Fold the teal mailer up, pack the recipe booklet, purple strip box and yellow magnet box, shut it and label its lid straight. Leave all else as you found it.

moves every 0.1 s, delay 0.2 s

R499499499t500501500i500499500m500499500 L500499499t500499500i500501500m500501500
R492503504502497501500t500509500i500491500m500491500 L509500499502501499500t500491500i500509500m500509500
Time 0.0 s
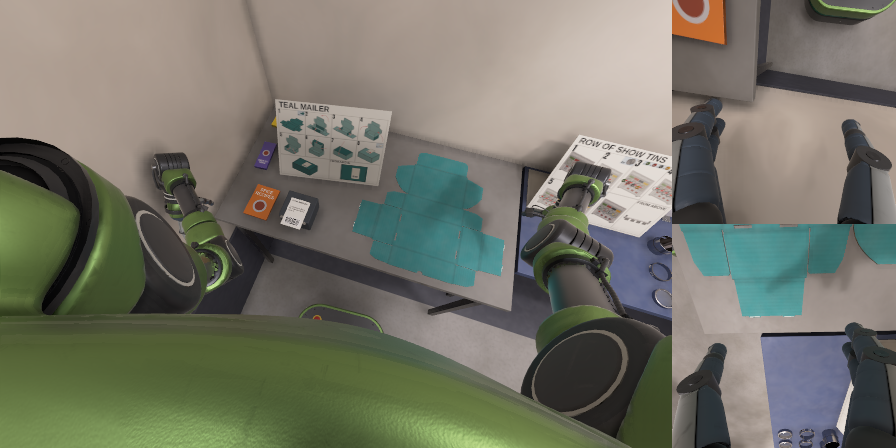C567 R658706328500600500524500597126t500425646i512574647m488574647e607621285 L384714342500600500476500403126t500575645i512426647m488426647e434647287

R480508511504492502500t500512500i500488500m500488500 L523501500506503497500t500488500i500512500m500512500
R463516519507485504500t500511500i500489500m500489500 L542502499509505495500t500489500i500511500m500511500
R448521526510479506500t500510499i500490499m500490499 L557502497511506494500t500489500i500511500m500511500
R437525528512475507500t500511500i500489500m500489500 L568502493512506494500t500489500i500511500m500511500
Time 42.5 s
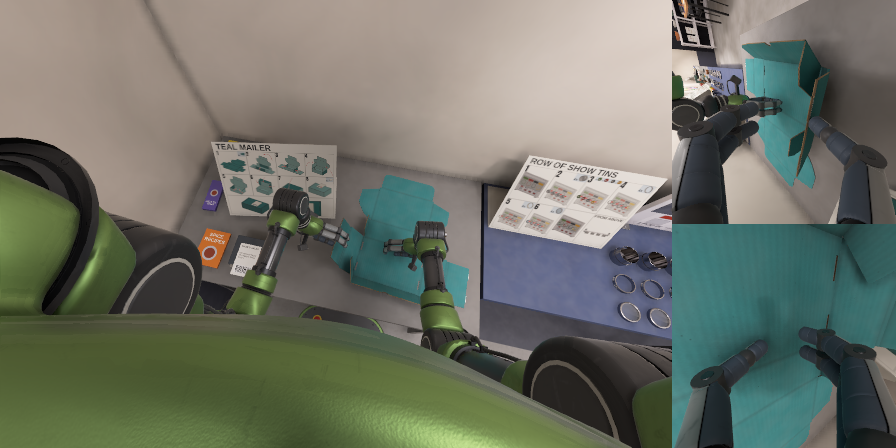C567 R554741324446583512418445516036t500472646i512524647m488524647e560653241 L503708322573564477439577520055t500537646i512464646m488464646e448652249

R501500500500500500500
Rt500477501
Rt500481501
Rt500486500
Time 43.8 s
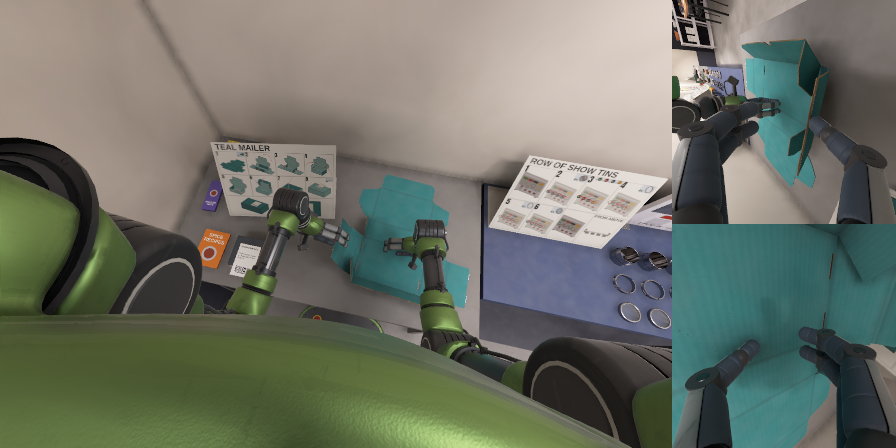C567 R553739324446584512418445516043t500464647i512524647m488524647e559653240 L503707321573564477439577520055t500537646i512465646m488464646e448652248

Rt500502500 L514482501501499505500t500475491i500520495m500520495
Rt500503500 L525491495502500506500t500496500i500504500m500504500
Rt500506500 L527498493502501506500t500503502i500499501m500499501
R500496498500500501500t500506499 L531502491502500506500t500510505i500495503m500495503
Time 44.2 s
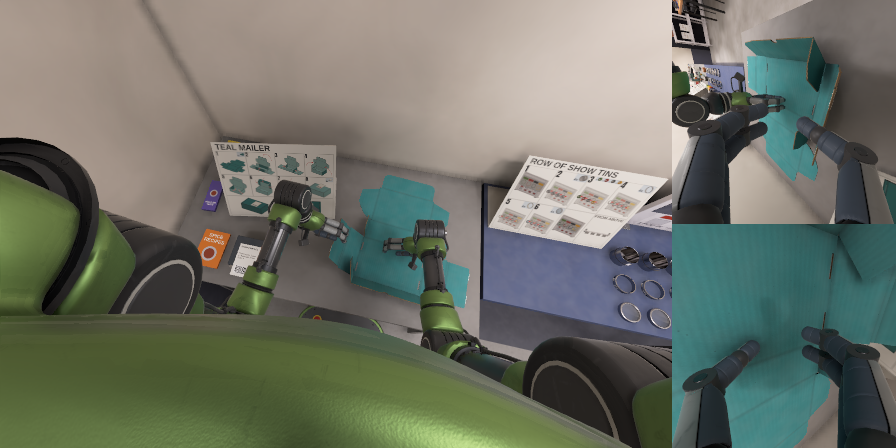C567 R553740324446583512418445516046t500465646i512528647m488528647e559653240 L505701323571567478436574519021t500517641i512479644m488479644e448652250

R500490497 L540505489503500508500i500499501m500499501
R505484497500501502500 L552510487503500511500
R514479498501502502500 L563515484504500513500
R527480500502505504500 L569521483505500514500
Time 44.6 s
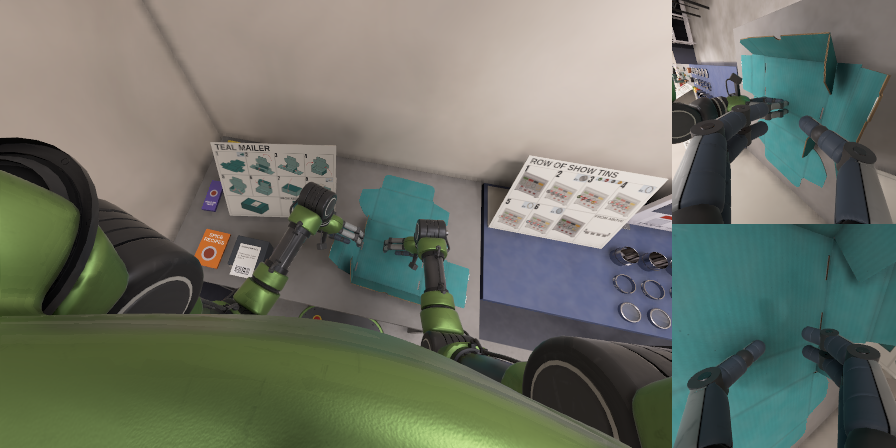C567 R553738324445583512419444516040t500471645i512528647m488528647e559653240 L517702320564574480429567522034t500526646i512475647m488475647e447653253

R540486501502508506500 L571526482505500514500
R549492501502510507500 L565531482504500513500
R554495501503510507500 L556536485504500511500
R555495501503510507500 L539541489503500508500
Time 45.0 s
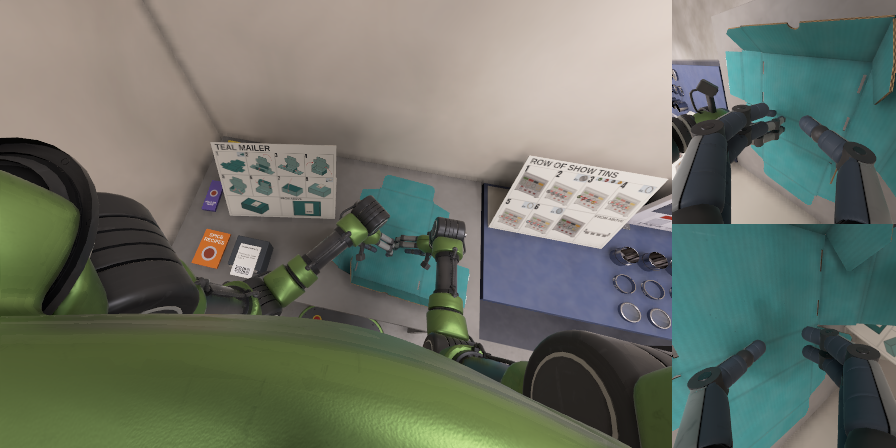C567 R563732324442580517423440521040t500471645i512528647m488528647e560653238 L540710314550585484419552525033t500526646i512475647m488475647e456653265

R554495501503511507500 L520546493
R553495501503511507500 L506548497
R553495501503511507500 L499547499500500500500
R553495501503511507500 L498540500
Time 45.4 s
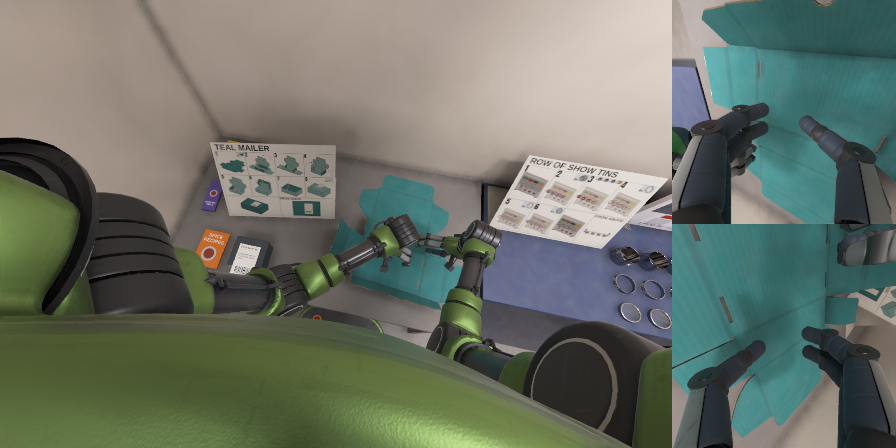C567 R582730325438573528433432528040t500471645i512528647m488528647e562652242 L553726311542590487414544526033t500526646i512475647m488475647e470650271

R553496501502511507500 L498531500
R545502501502509505500 L499522499
R531511500501506503500 L498517499
R516515499 L499515499
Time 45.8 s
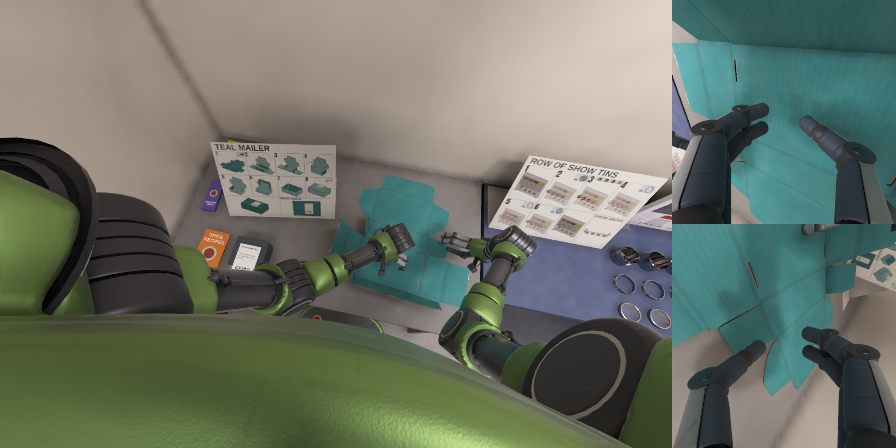C567 R601728326435566539443425534040t500471645i512528647m488528647e571651249 L553739311542590487414544526033t500526646i512475647m488475647e475649274

R505510499500501500500 L498515499
L498515498
Lt500507502
Lt500511504
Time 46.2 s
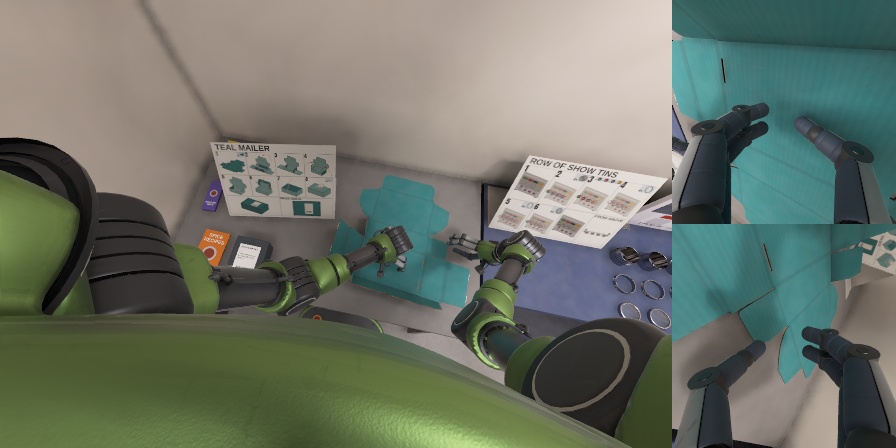C567 R608733326435564542446423535040t500471645i512528647m488528647e578649254 L553744312541590487414543527026t500519643i512475647m488475647e478648276

R501501500 Lt500514505
Lt500517506
Lt500519507
R501504500 Lt500520507
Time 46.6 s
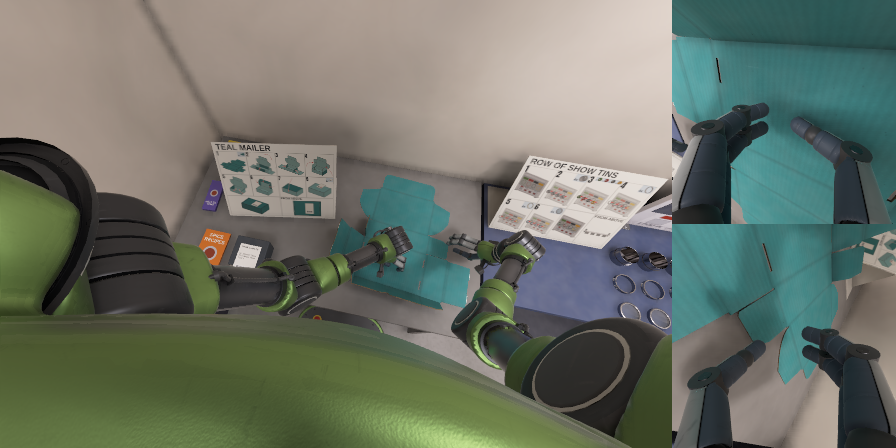C567 R608733327436564542446423535040t500471645i512528647m488528647e579649254 L553744312541590488414543527023t500516641i512475647m488475647e479648276

R501512501 Lt500522507
R501519502 Lt500523507
R499523503 Lt500525506
R496520502 Lt500526506
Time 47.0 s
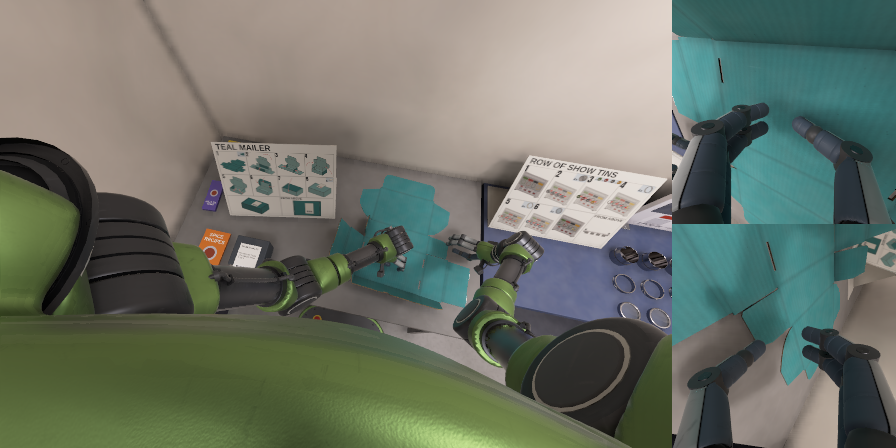C567 R608735327436564542446423535040t500471645i512528647m488528647e580648255 L553744312541590488414543527025t500518643i512475647m488475647e479648277

R493512503 Lt500527506
R491505503 Lt500528506
R490502503 Lt500528505
R491501503t500498501 Lt500528505
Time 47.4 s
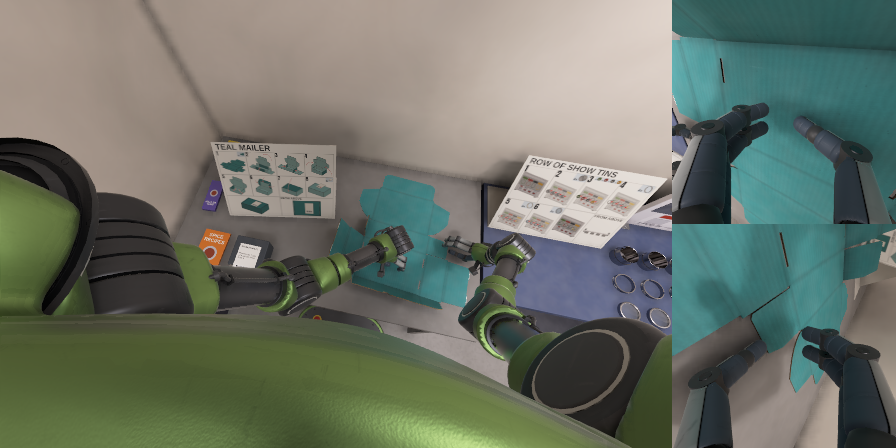C567 R607741328436564542446423535038t500472645i512528647m488528647e582647259 L553743312541590488414543527027t500519644i512475647m488475647e479648276

Lt500529504
R492498502
R492491502 Lt500529504
R490483502 Lt500529504
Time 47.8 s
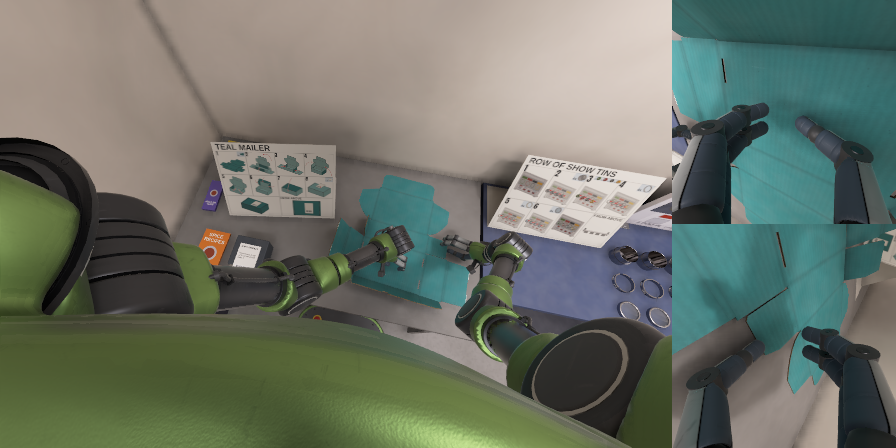C567 R605741329437565542445424535041t500470645i512528647m488528647e580647258 L553743313541591488414542527029t500521644i512475647m488475647e478648277

R487476503t500506500 Lt500530504
R481473504t500509500
R474472506t500511499 Lt500531503
R465476509t500513499
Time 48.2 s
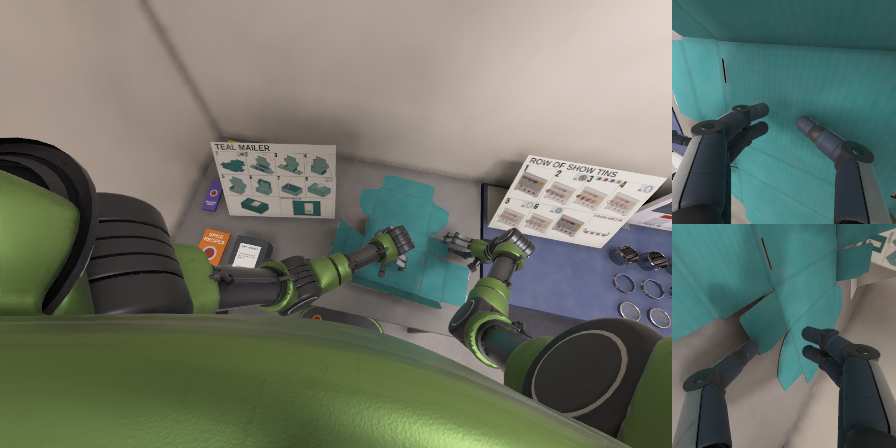C567 R604734330437566541444425535048t500463647i512528647m488528647e577649255 L553743312541591488413542527029t500522644i512475647m488475647e478648277

R456484512t500513498
R451496514
R453507515
R458515514t500491503 Lt500530503
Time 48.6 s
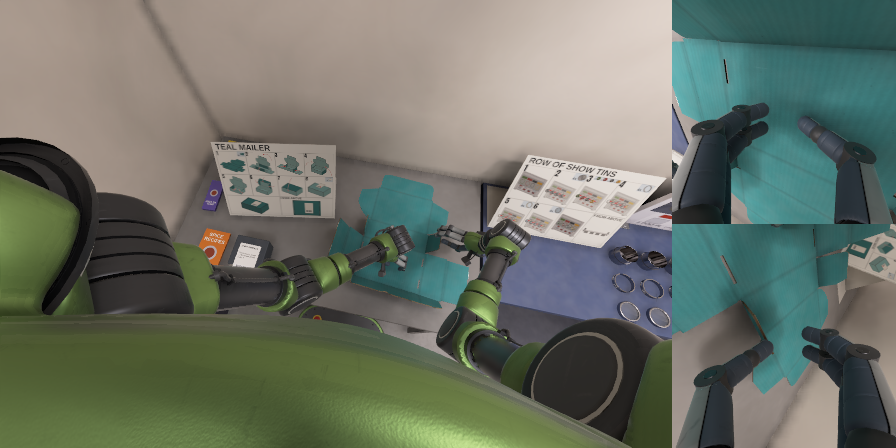C567 R593725333437566541444425535029t500482643i512528647m488528647e570651251 L554743313541590488414543527031t500524644i512475647m488475647e479648278

R463520513t500487504
R472518509t500487504
R484511505t500490502
hold
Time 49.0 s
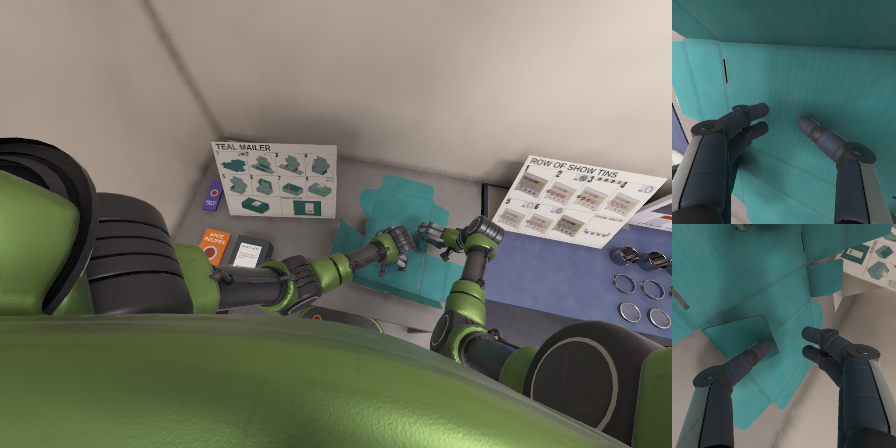C567 R579730337436565541446424535035t500476645i512528647m488528647e567652249 L554743312541590488414543527031t500523644i512475647m488475647e479647277

R499501501t500495500
hold
hold
Rt500500499
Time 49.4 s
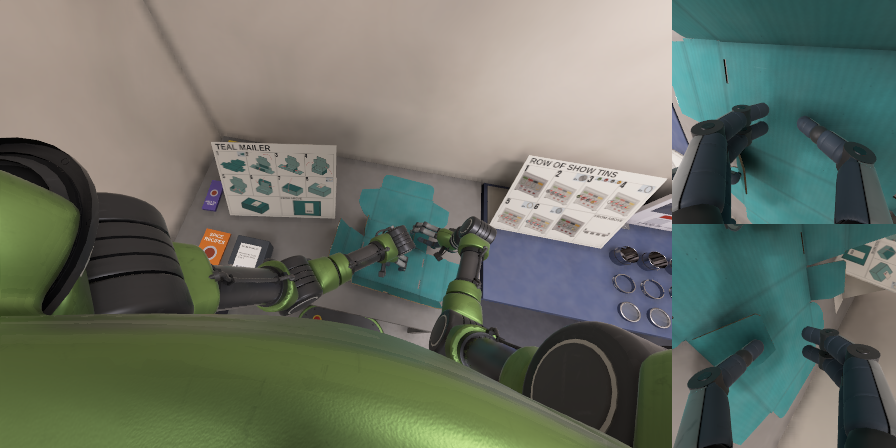C567 R576732337436564542446424535043t500468646i512528647m488528647e566652249 L554743312541590488414543527031t500523644i512475647m488475647e479648277

Rt500501500
Rt500502500
R500501501t500502500
R500502502t500502500
R500502503t500502500
hold
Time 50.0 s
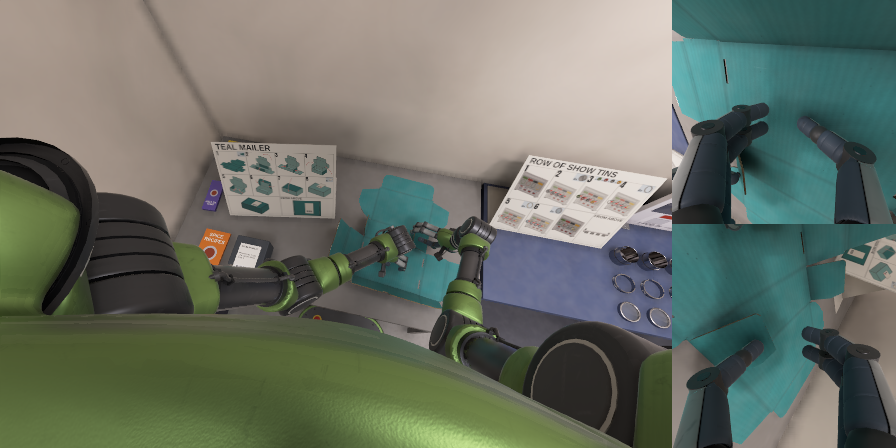C567 R577732337436564542446424535042t500469646i512528647m488528647e566652249 L554743312541590488414543527031t500523644i512475647m488475647e479647277

Rt500502500
Rt500501499
Rt500501499
Rt500504500i500496500m500496500
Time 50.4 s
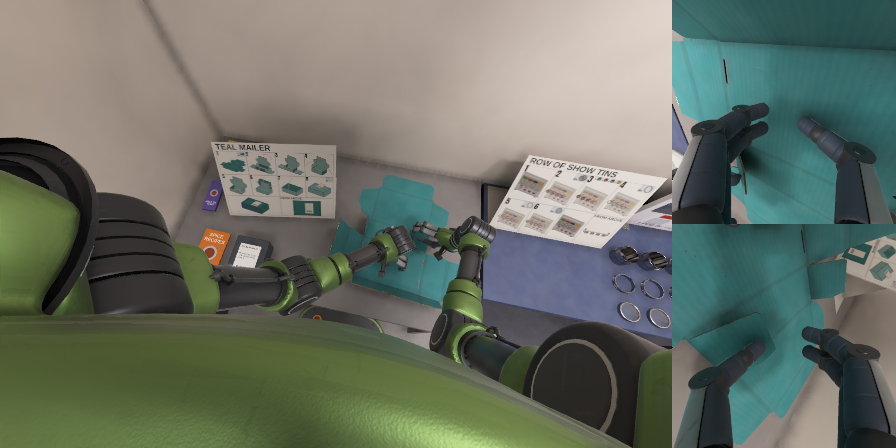C567 R577732338436564542446424535040t500471646i512528647m488528647e566651250 L554743312541590488414543527031t500523644i512475647m488475647e479647277

R503500501499500495500t500504500i500495500m500495500
R506499501499500488500t500504501i500495500m500495500
R508498501498500484500t500505500i500495500m500495500
R508498501498500482500t500505500i500495500m500495500
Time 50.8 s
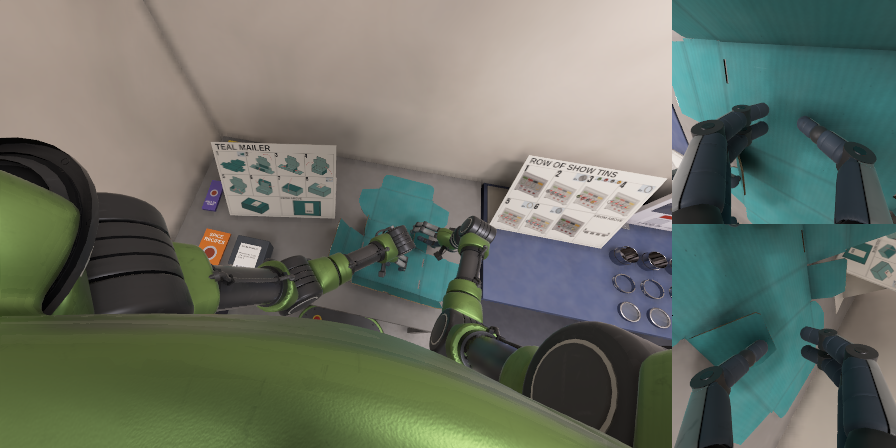C567 R577732338437565542445424535034t500474645i512525647m488525647e566652250 L554743312541590488414543527031t500523644i512475647m488475647e479647277

R509499501498500482500t500505500i500495500m500495500
R510500501498500481500t500505500i500495500m500495500
R511503500500500482500t500505500i500495500m500495500
R513505500501499483500t500505500i500494500m500494500
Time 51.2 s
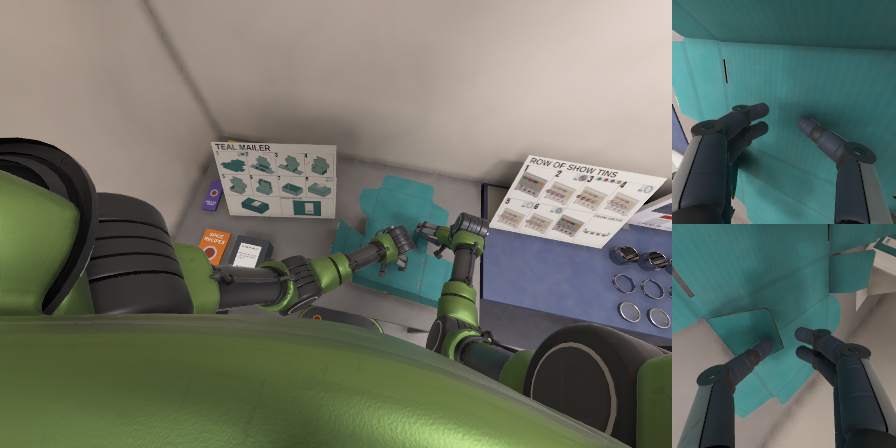C567 R580731338452578540431438537023t500480645i512520647m488520647e564652247 L554743312541590488414543527031t500523644i512475647m488475647e479647277

R514507499502499484500t500505500i500494500m500494500
R515508498502499484500t500502500i500494500m500494500
R514510497502499485500t500499500i500494500m500500499
R514509497502499486500i500494500m500501499
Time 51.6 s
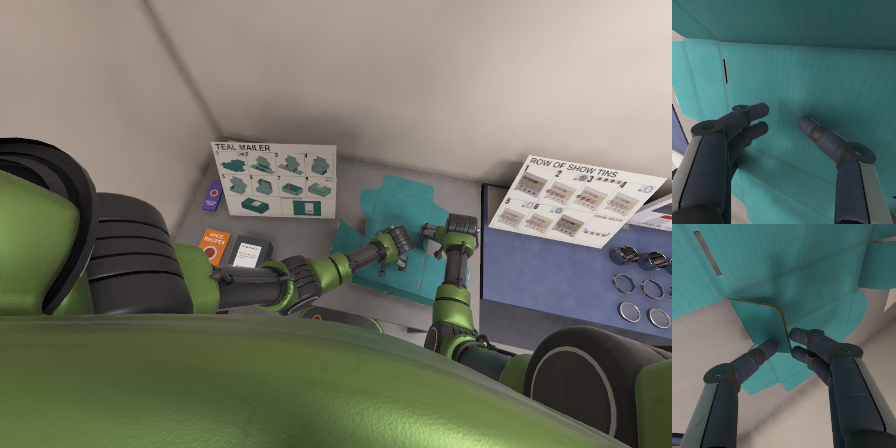C567 R585733338469586540419454536011t500486645i512513647m488514647e562652244 L554743312541590488414543527031t500523644i512475647m488475647e479647277

R510507499502499490500i500494499
Rt500507498i500496498m500494499
Rt500503500i500497500m500498500
Rt500504500m500496500
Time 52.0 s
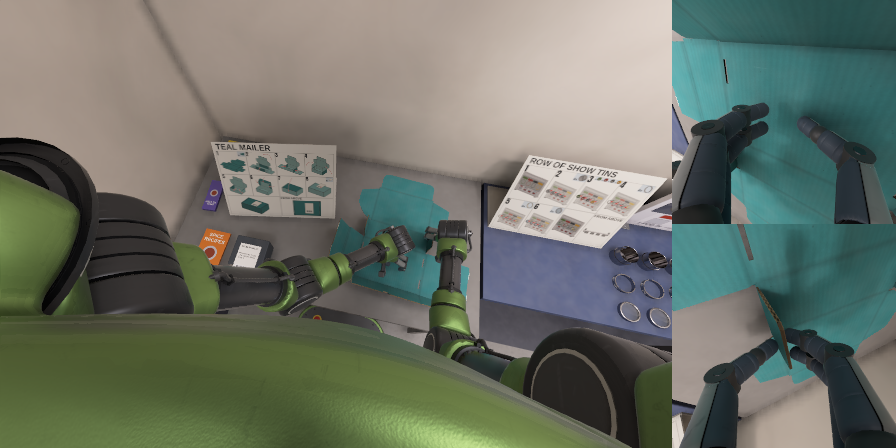C567 R590736337483589542412467534008t500485645i512507647m488514646e561653241 L554743312541590488414543527031t500523644i512475647m488475647e479647277

Rt500498501i500501501m500496501
hold
Rm500495500
R500500500t500507498i500494498m500496498
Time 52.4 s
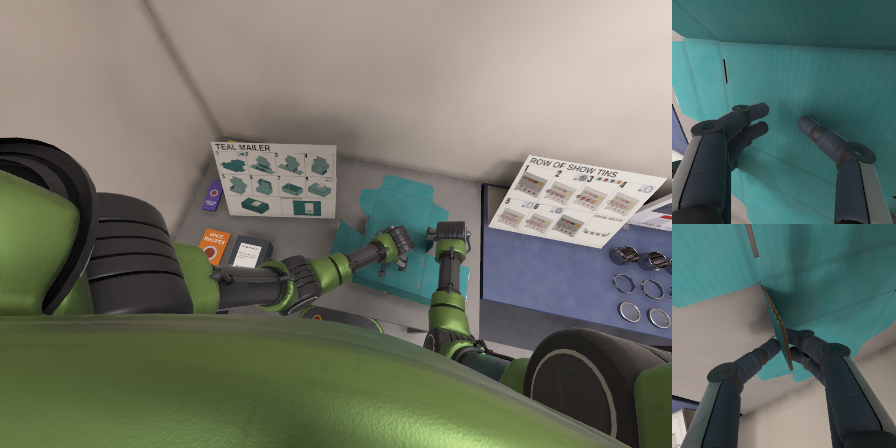C567 R591736337484589542411469533002t500488645i512505647m488510647e561653241 L554743312541590488414543527031t500523644i512475647m488475647e479647277

R499496495t500515494i500488495m500491495
R497492489t500522489i500483492m500486492 Lt500531503
R495489485i500485492m500485492
R494490483i500485492
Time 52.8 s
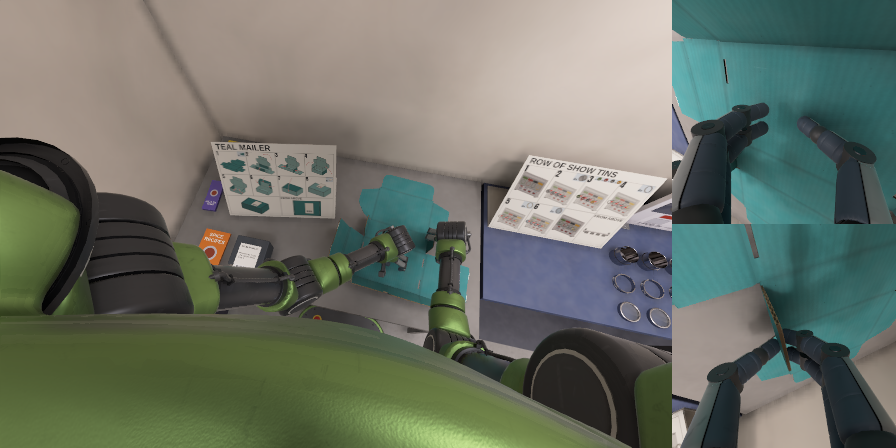C567 R590735336484589542411469533000t500489645i512503646m488507646e560653240 L554743312541590488414543527031t500523644i512475647m488475647e479648277

R494491481499500500500i500485492
R493493479
R493495478
R493498477
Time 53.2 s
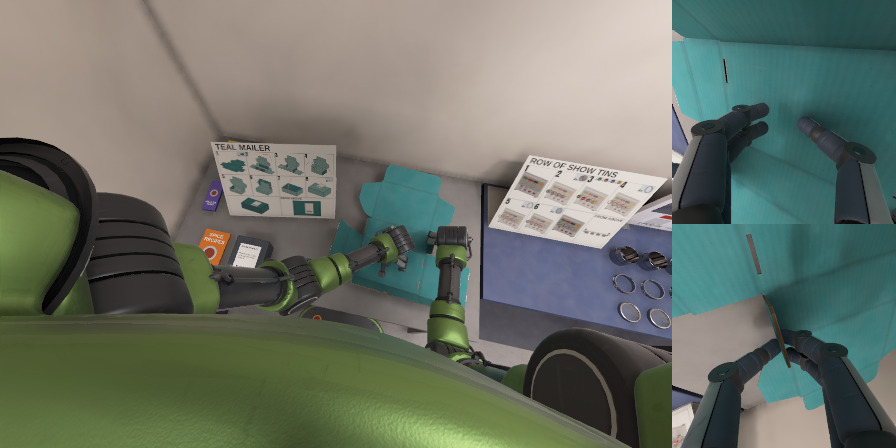C567 R589732331485589543411469533000t500490645i512502646m488506646e558653234 L554743312541590488414543527031t500523644i512475647m488475647e479648276

R493501477
R493503477
R493506476i500484491
R493509475
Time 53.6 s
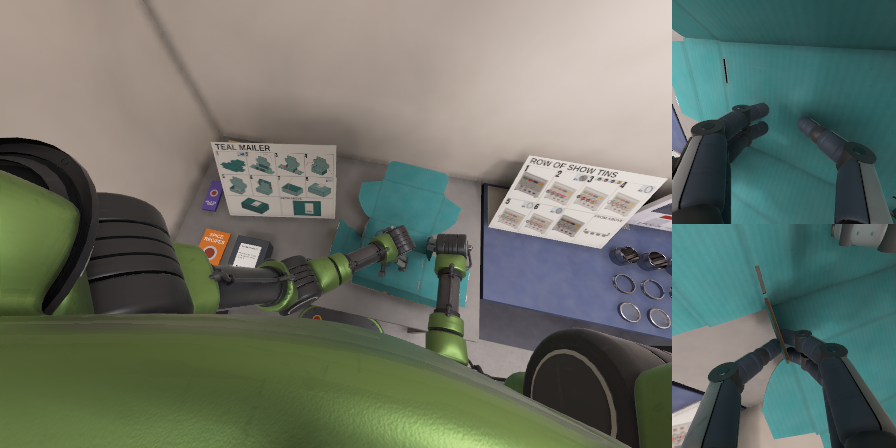C567 R587730325485589543411469533000t500490644i512503647m488507646e556653227 L554743312541590488414543527031t500523644i512475647m488475647e479647277

R493512475
R493514477t500517492i500483490m500483493
R495512483
hold
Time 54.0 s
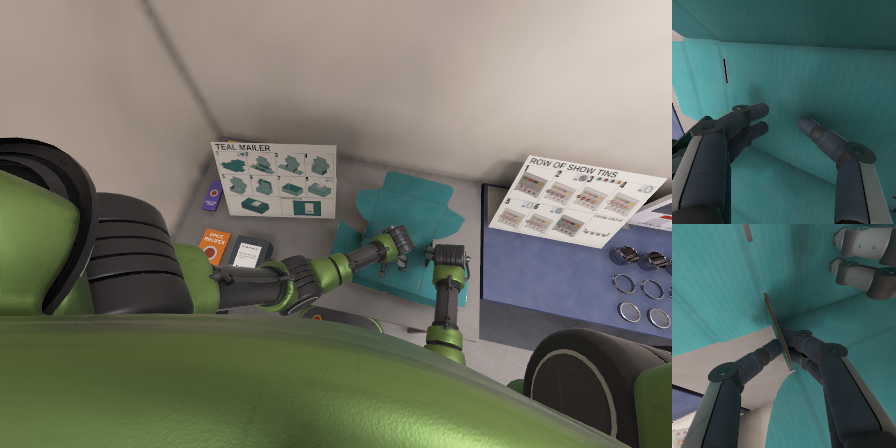C567 R585732318485589544411469533000t500491644i512503647m488508646e555652220 L554743312541590488414543527031t500523644i512475647m488475647e479647277

Ri500481489m500482492
R499504497
hold
L500500501500500500500
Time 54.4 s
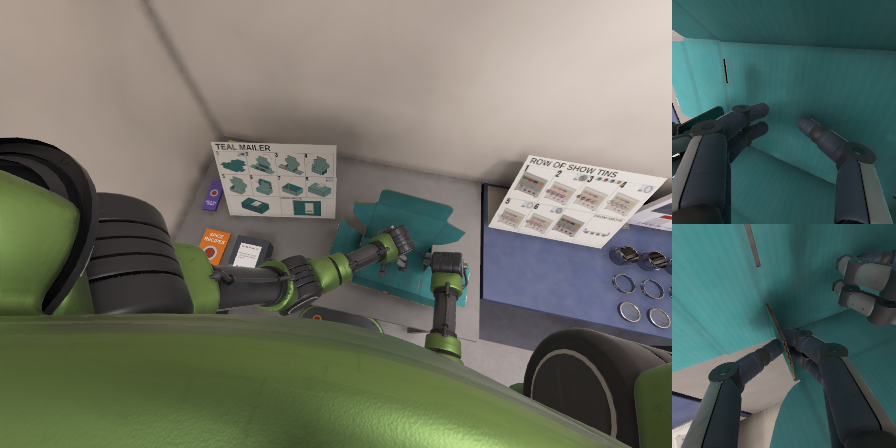C567 R584734314485589544411469533000t500492643i512503647m488508646e554651218 L554743312541590488414543527031t500523644i512475647m488475647e479647277

hold
L499502501
Rt500515493i500480488 Lt500524501
Lt500521501
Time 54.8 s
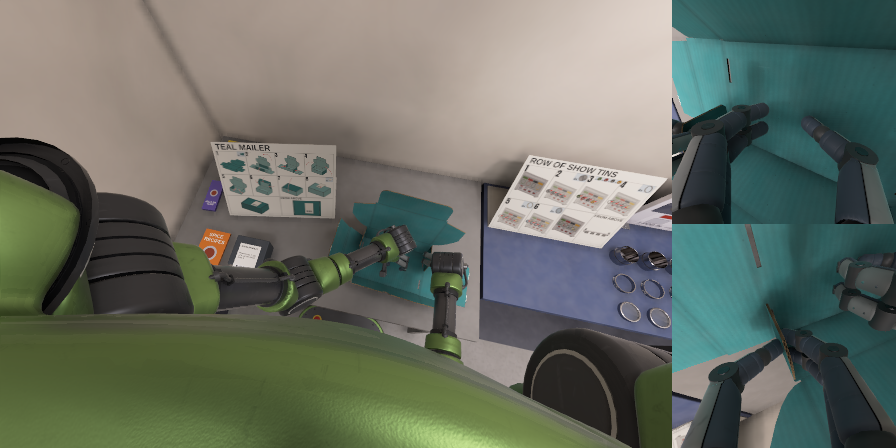C567 R584734314485589543411469533000t500492643i512503647m488508646e553651217 L555741312541591488413542527038t500530646i512475647m488475647e479647276

Lt500519501
L499500500t500518501
Lt500517501
Lt500514501
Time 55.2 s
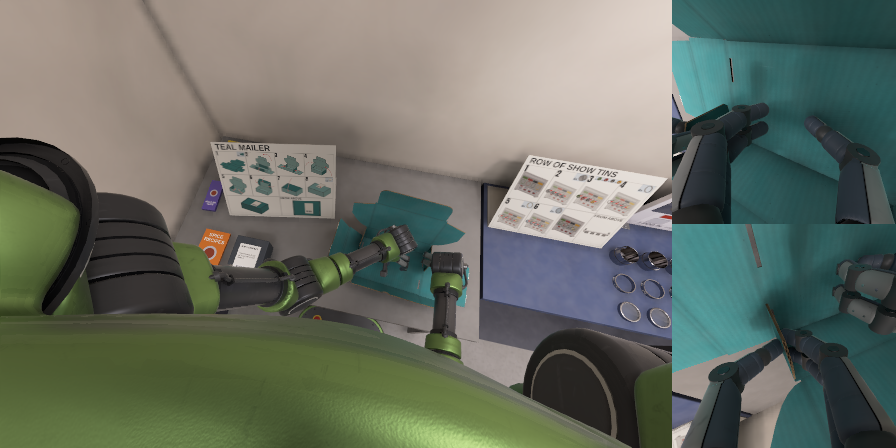C567 R584734314485589543411469533000t500492643i512503647m488508646e553651217 L555741312541590488414543527039t500532647i512475647m488475647e479647276

Lt500509501
Lt500506501
L499500500t500504501
Lt500502500
Rt500514494i500479487 Lt500499500
Lt500497499
Rt500517492i500477485m500480490 Lt500502499i500493500m500493500
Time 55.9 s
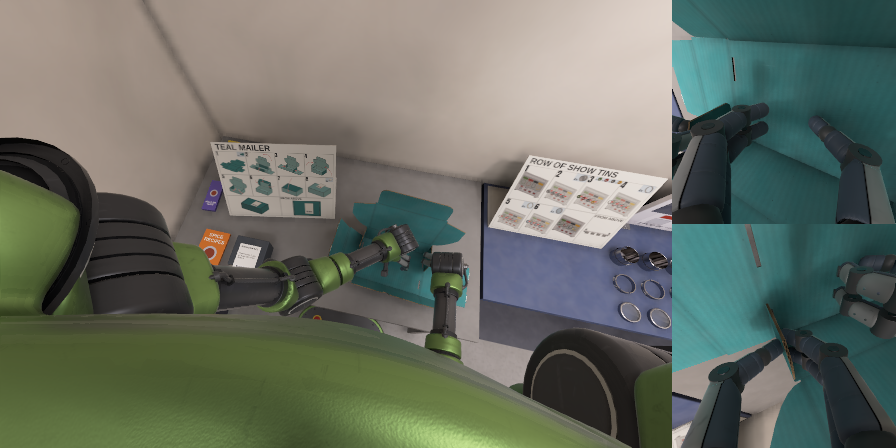C567 R584734313485589543411469533000t500492643i512503647m488508646e553651217 L556740312541591488413543527045t500537648i512475647m488475647e479647276

R498504496501500500500t500522488i500473481m500476487 Lt500509498i500485500m500485500
R498505494503500499500t500523488i500472481 L500499499t500511498i500482500m500482500
R498506493505500499500m500476487
R498507493505500499500i500472481 Lt500506499
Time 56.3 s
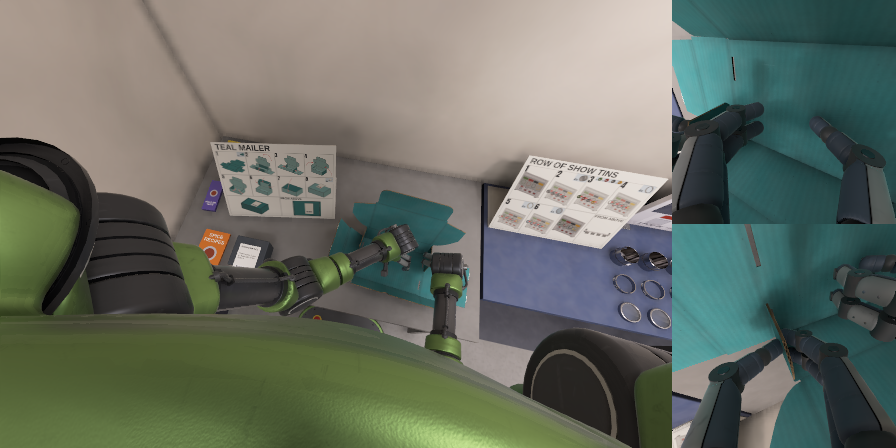C567 R583734313485588544411469533000t500492643i512503647m488508646e553651216 L556740312541590488414543527056t500539646i512467647m488467647e479647276

R498506494503500499500 L495498498499500499500t500505500
L491494498
L491479498
L494464498t500499500
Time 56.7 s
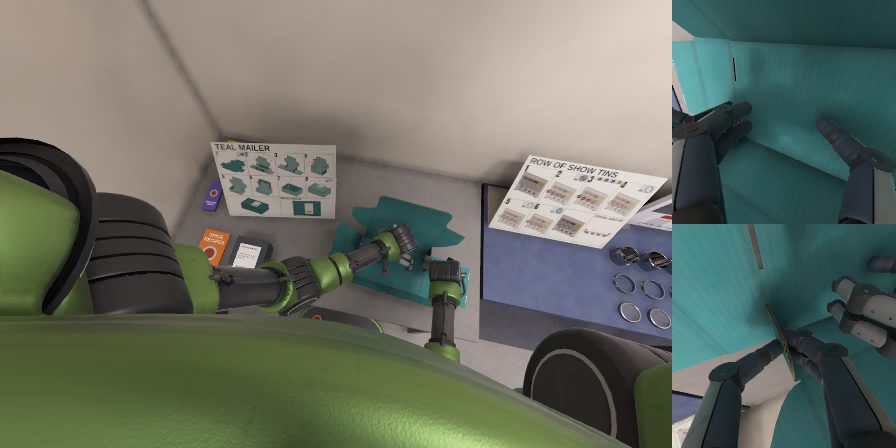C567 R583735312487586550410468530000t500492643i512503647m488508646e552650213 L555740312541590487414543526072t500546645i512457647m488457647e478648276

L497452499501501500500t500498500
L495449499502503501500t500497500
Rt500522488i500471479 L484449498509510503500
L469451497518519505500
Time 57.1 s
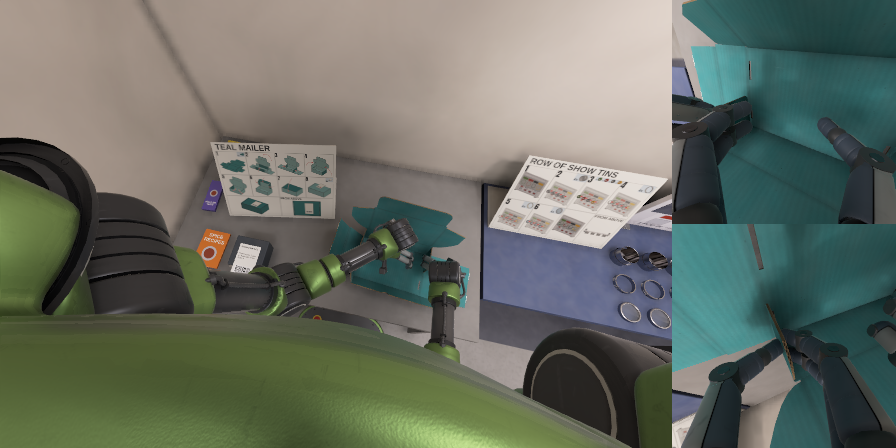C567 R583735312487586550410469530000t500492643i512503647m488508646e552650212 L553727311542590487414543527072t500546645i512457647m488457647e472650272

L452457495526528507500
L442464495531534508500
L438474495533536509500
L440481496533535509500
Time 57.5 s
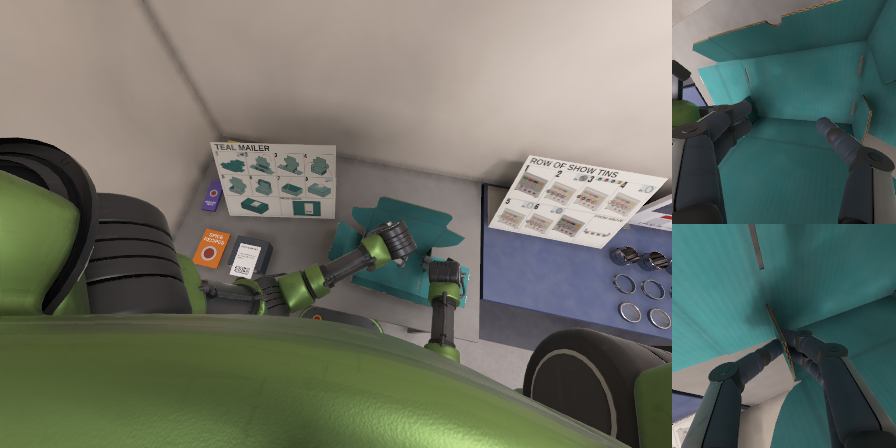C567 R583735312487586550410468530000t500492643i512503647m488508646e552650212 L541711311534594499422529555071t500545645i512457647m488457647e461652265

L449489496529530508500
L459494497524525506500
L468499498519520505500
L473501498516517504500
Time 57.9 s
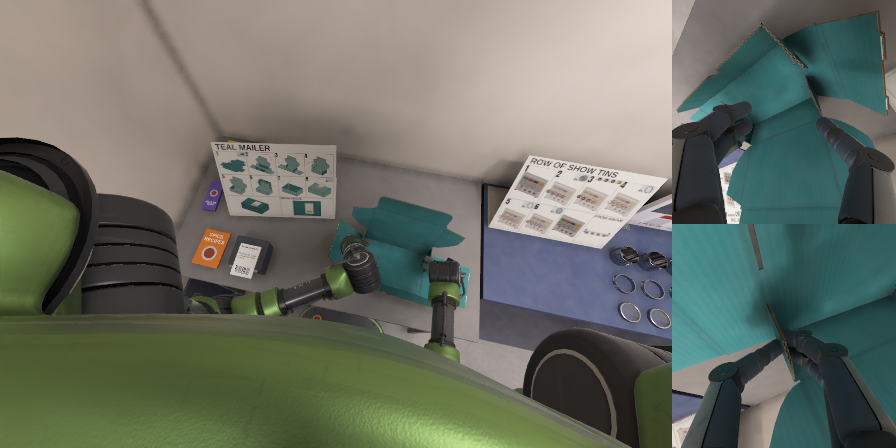C567 R584735312487586550410469530000t500492643i512503647m488508646e552650213 L522705310528594521449496586071t500545645i512457647m488457647e436651255

Rt500521489i500471478 L469505498518518504500
L461509498522522505500
L451515497527528507500
L445520497530532508500
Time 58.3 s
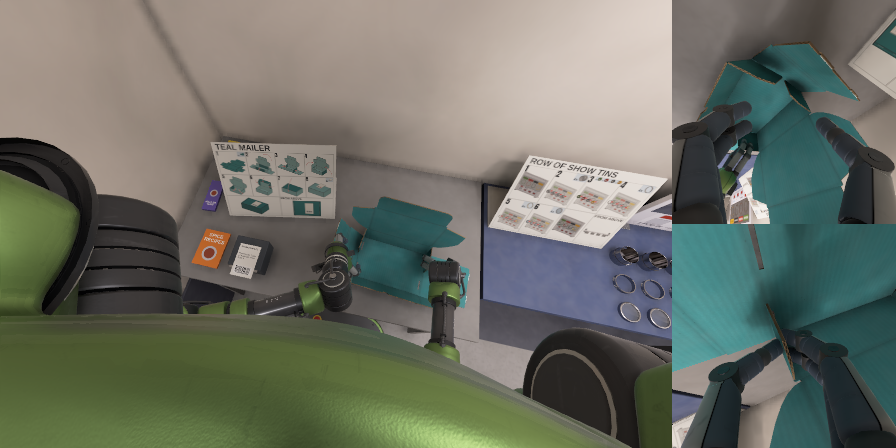C567 R583735312487586550410469530000t500492643i512503646m488508646e552650212 L511705310530589535471474592071t500545645i512457647m488457647e420647252

L451524496525529507500
L465525495517521505500
L477523496511515503500
L483521498510511503500
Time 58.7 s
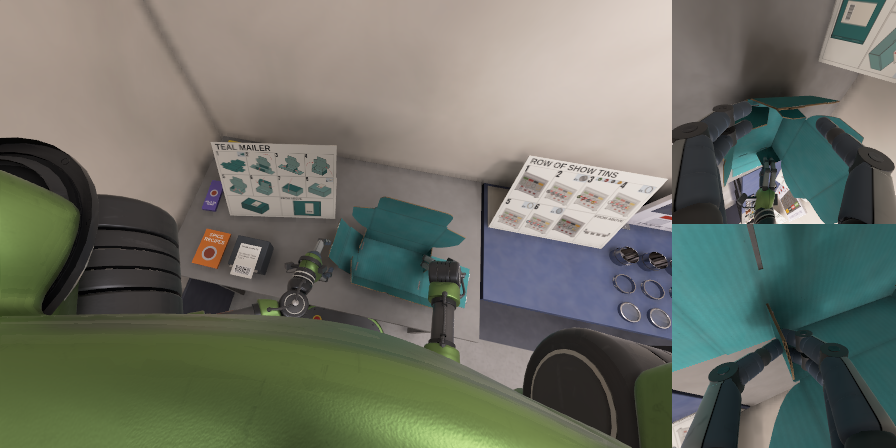C567 R584735312487586550410469530000t500492643i512503646m488507646e553650212 L494712310537578550506444583071t500545645i512457647m488457647e401637246

R500504498 L485524497506510503500
Rt500521490i500470478 L492534496498507504500
L498543496490503505500
L503545496486501504500
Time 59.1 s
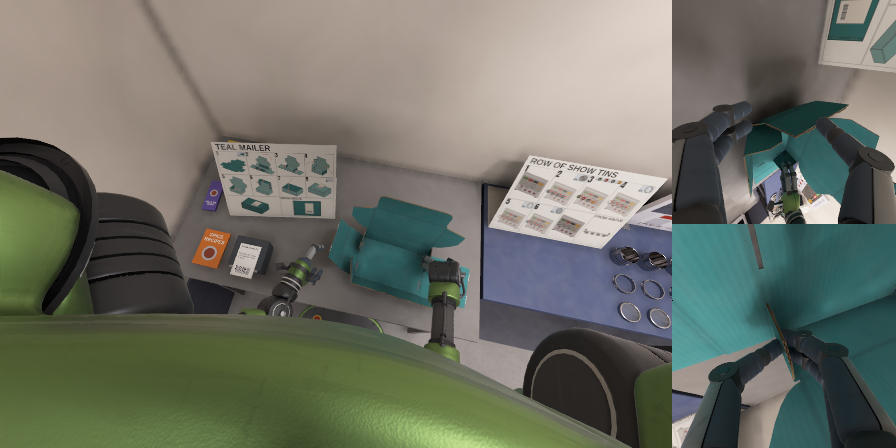C567 R584735312487586550410469530000t500492643i512503646m488508646e553650212 L487720309541574553519436575071t500545645i512457647m488457647e403635234

L504539498487501503500
L502525499
L501511499496500502500
hold
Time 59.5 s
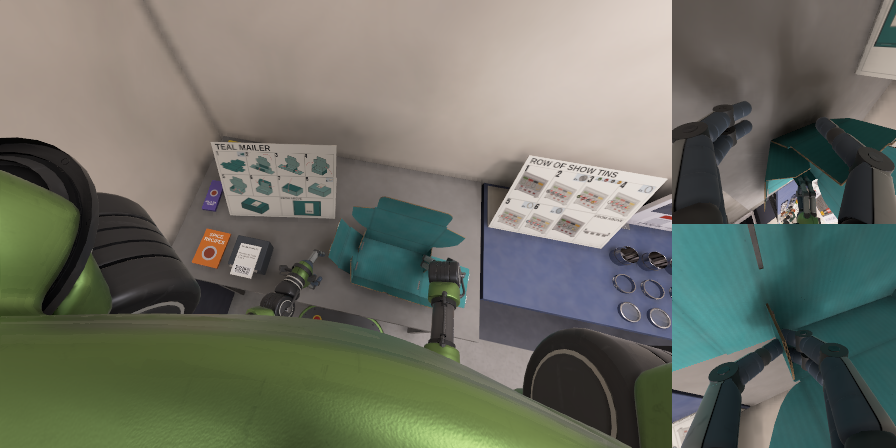C567 R583735312487586550410469530000t500492644i512503646m488508646e552650213 L487735308539583541523449583071t500545645i512457647m488457647e415639227

Ri500469477m500476488
L500499500500500500500
hold
hold
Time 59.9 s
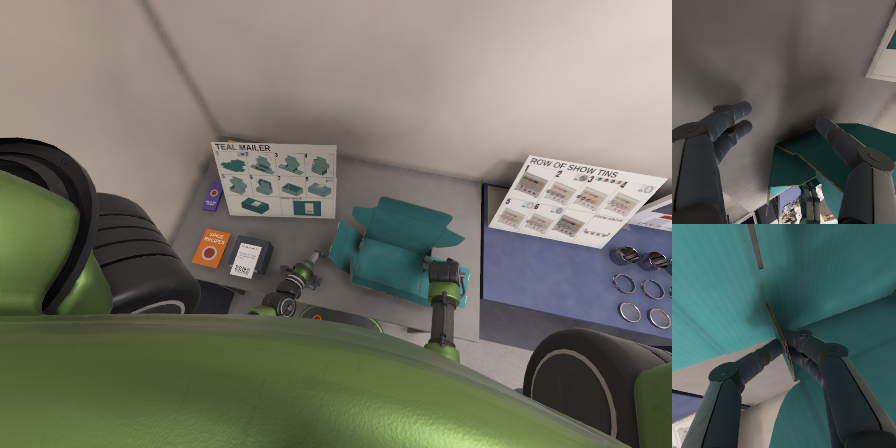C567 R584735312487586550410469530000t500492644i512503646m488507646e553650213 L487737307538584539524451584071t500545645i512457647m488457647e417640228

L501500501
hold
hold
hold
